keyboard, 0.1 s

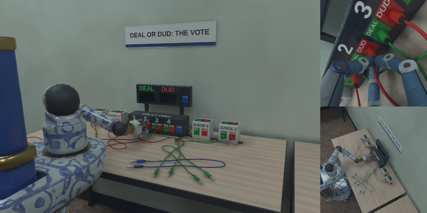R -101 446 1460, 43 26 87, -11 96 -24, 1, tips 0 -7 145, 8 6 145, -6 5 144. Base. Camera 489, 0 21 98, 100 2 0

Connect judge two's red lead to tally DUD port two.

> a1 s2 x1
